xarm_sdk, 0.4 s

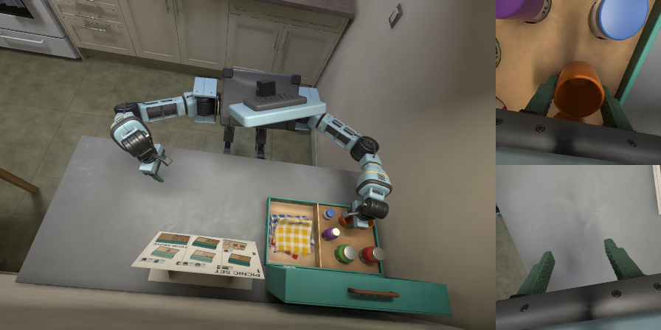R 460 -388 184, 3 24 -97, 99 -16 -1, 72. L 616 434 75, -1 1 -100, -99 12 1, 58. Base. Camera 859 -172 1111, -43 12 -90, 1 99 13
right.set_servo_cartesian([460.2, -388.2, 184.3, -179.4, -13.9, 80.7])
right.set_gripper_position(557)
left.set_servo_cartesian([615.9, 434.1, 75.1, 179.6, 0.3, -96.7])
left.set_gripper_position(446)
base.move(0.0, 0.0, 0.0)

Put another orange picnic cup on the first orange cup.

left.set_servo_cartesian([616.3, 434.2, 73.5, 179.5, 0.3, -96.7])
left.set_gripper_position(424)
base.move(0.1, -0.3, 0.0)
